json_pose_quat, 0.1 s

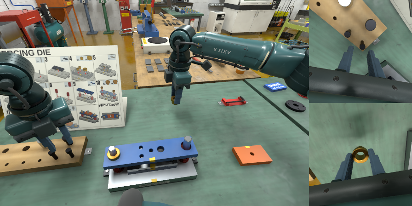R 516 -149 104, 2 -1 -100, -100 -2 -2, 34. L 370 210 99, 0 1 -100, 49 -87 -1, 31. Base. Head -8 40. Camera 114 -12 427, 76 -11 -64, -14 -99 0
{"right": {"position": [0.516, -0.149, 0.104], "rotation": [0.004, -0.712, 0.702, -0.009], "gripper": 0.034}, "left": {"position": [0.370, 0.210, 0.099], "rotation": [0.005, -0.967, -0.253, -0.002], "gripper": 0.031}, "base": [0.000, 0.000, 0.000], "head": [-0.140, 0.698]}

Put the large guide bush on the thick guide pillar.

{"right": {"position": [0.470, -0.145, 0.125], "rotation": [0.001, -0.712, 0.702, -0.006], "gripper": 0.000}, "left": {"position": [0.371, 0.206, 0.093], "rotation": [0.002, -0.967, -0.253, -0.003], "gripper": 0.030}, "head": [-0.138, 0.699]}
